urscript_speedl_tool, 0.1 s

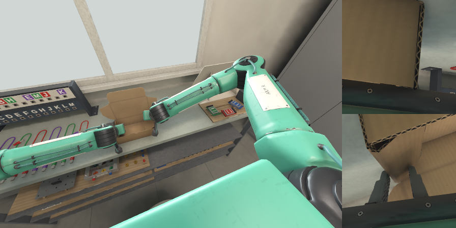R -119 488 468, -35 72 60, -93 -19 -32, 33. L -311 520 407, -25 65 72, -95 0 -32, 9. Base. Head -20 45. Camera 1356, 0 71 71, 100 0 0

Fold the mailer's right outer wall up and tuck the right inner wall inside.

speedl(in_tool([0.033, -0.004, 0.040, 0.37, -0.05, -0.31]), a=5) # right
rq_move(188) # right
speedl(in_tool([0.000, 0.004, 0.000, 0.00, 0.00, 0.00]), a=5) # left
rq_move(245) # left
set_base([0.000, 0.000, 0.00])
set_head([0.00, 0.00])
